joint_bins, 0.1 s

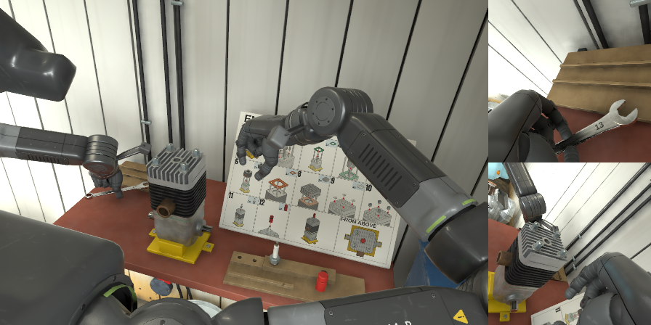R joints 120 69 -89 114 119 -55 -16, 455 -185 272, 13 23 -96, 48 84 26, 16, tips 15 25 124, 15 69 125, 7 43 74, -10 41 66, -21 40 59. L joints 97 40 -103 100 48 -83 113, 579 220 14, 7 -7 -100, -72 -69 0, 2, tips 18 -34 106, 19 -57 107, 7 -45 62, -10 -42 56, -22 -41 51. Torso joints 185. Base. Camera -108 -326 633, 82 23 -52, 30 -95 5

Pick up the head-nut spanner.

128 128 128 128 128 128 128 43 128 128 128 128 128 128 128 128 128 128 128 128 128 128 128 129 128 129 129 129 127 127 0 128 128 128 128 128 128 128 128 128 128 128 128 128 128 128 128 128 128 128
